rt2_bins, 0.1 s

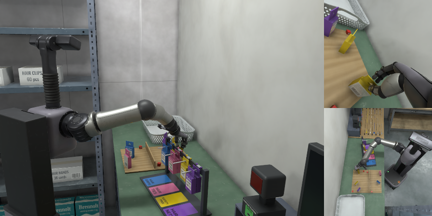R 595 -360 113, 0 0 -100, 92 -39 0, 14, tips 13 26 105, 20 53 106, 5 53 105, -8 34 55. Base. Camera -660 -1033 721, 81 52 -26, 54 -84 1

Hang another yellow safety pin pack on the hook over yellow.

0 128 128 128 128 128 128 246 128 128 128 128 128 128 128 128 128 128 128 128 128 128 128
